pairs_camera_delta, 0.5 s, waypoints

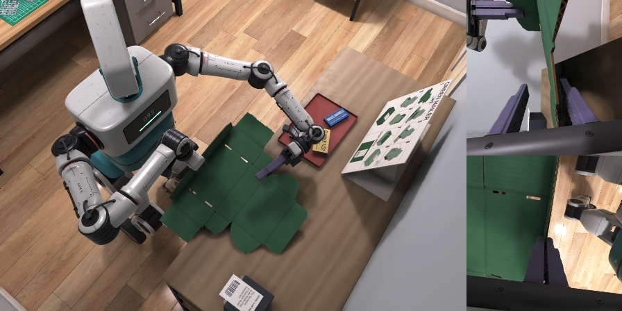R -131 36 1368, 13 29 95, -78 -57 28, 3. L 91 78 1402, -80 59 -12, -1 19 98, 57. Base. Camera 1348, 2 -48 -88

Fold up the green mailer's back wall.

R: position x=+0 y=+0 z=+0 rotation rx=+0.3 ry=+0.0 rz=+0.0 grip=-2 | L: position x=-5 y=+5 z=-1 rotation rx=+0.1 ry=+0.0 rz=+0.3 | base forward=-1 left=+0 turn_left=+0.0
